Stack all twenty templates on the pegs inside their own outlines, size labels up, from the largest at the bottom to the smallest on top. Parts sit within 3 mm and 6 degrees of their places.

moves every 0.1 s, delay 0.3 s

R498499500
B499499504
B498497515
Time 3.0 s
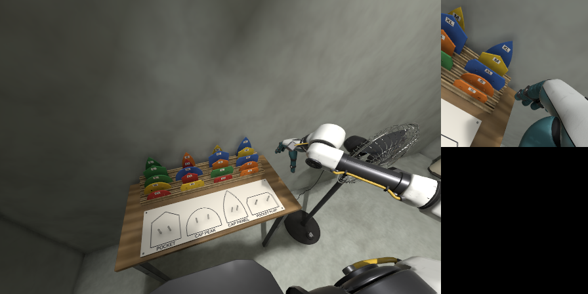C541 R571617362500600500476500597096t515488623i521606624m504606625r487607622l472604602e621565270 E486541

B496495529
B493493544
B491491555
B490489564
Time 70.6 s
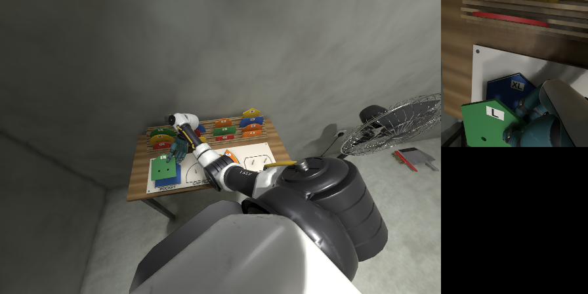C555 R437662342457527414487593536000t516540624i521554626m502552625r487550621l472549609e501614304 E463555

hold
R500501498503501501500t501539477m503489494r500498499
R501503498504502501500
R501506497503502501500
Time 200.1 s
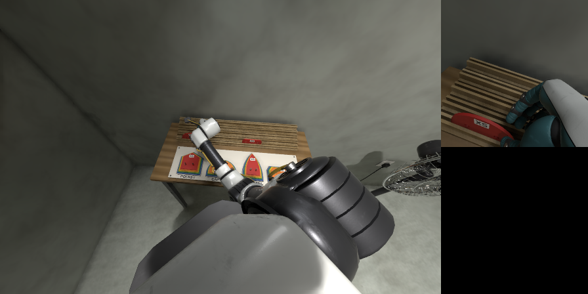C555 R466661390458590510512494599018t515531624i521563625m504564625r487564622l472565609e518627289 E463555

R496511499
R497506499
hold
hold
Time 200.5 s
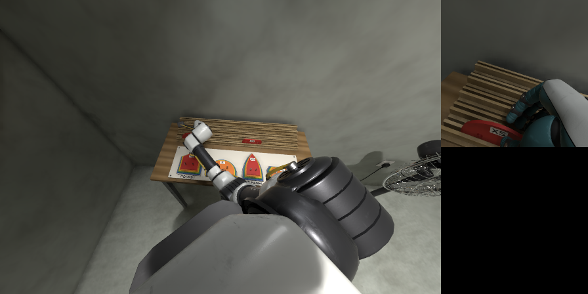C555 R461666391459590514513490599018t515531624i521563625m504564625r487564622l472565609e515626289 E463555

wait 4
R501498498
hold
hold
hold
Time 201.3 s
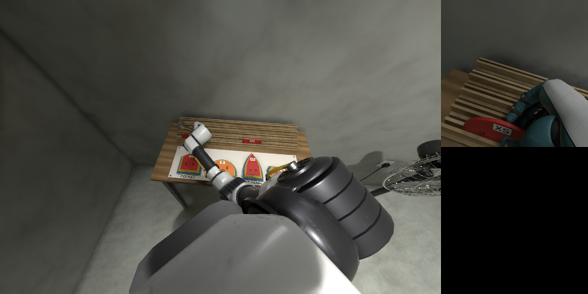C555 R460668392459590514513490599018t515531624i521563625m504564625r487564622l472565609e514626289 E463555

Rt500505500i500496500m500495500r500494500l500495500
hold
Ri500496500m500494500r500494500l500494500
Rt500504500i500496500m500494500r500494500l500494500
Rt500504500i500496500m500494500r500494500l500494500
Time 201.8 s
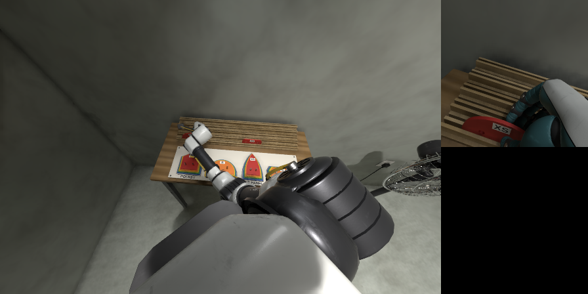C555 R461668391459590514513490599014t515533624i521561625m504561626r487561622l472563609e514626288 E463555

Rt500504500i500496500m500494500r500494500l500494500
Rt500500499i500495500m500495499r500499499
Rt500500499i500495500m500499499
R499497499500499500500t500502499m500498499r501498499l501498500
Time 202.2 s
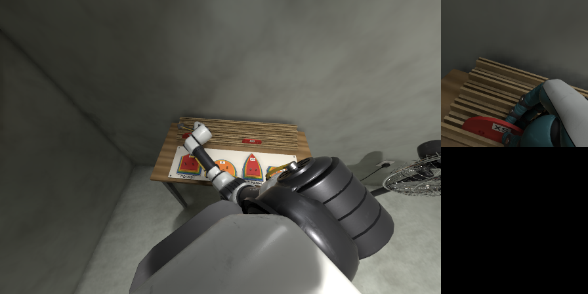C555 R461668391459590515513490599004t515537625i521556625m504555626r487554622l472556609e514626288 E463555

R499489499503493499500t502520494i499494497m500495498r501498499l501497500
R500479499505488498500t504535485i499486493m501490496r501496498
R503472497500490499500t506544475i498480488m501487493r501495498
R506472495491496500500t505540476i498477487m501486492
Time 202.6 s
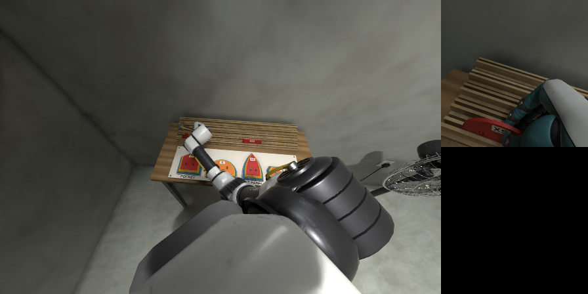C555 R461667391459590514512490599002t515535624i521552626m504553626r487553622l472552610e515626289 E463555

R510479492484499501500i497475487m501485492l500499500
R514486488481500502500r500496498
R519492483479500502500t504538477i498474486
R523494479478500502500
